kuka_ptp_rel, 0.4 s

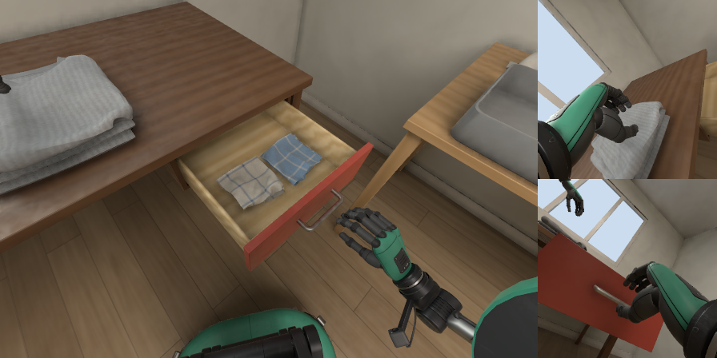R joints -46 43 4 113 14 53 13, 326 -243 722, 79 46 -41, 35 21 91, 40, tips 15 20 124, 21 74 125, 4 74 125, -12 75 122, -28 77 109. L joints 9 45 30 139 63 -67 4, 490 283 985, 50 -18 -85, -80 29 -53, 35, tips 15 -22 125, 21 -72 125, 4 -72 125, -12 -73 121, -28 -74 109. Torso joints 157. Base. Head -12 42. Camera 182 -17 1184, 54 -15 -82, -20 -98 5

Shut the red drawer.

R: PTP_REL {A1 0.47, A2 -0.18, A3 -0.49, A4 -0.07, A5 -0.15, A6 -0.24, A7 -0.18}
R: GRIP(39.8)
L: GRIP(35.6)
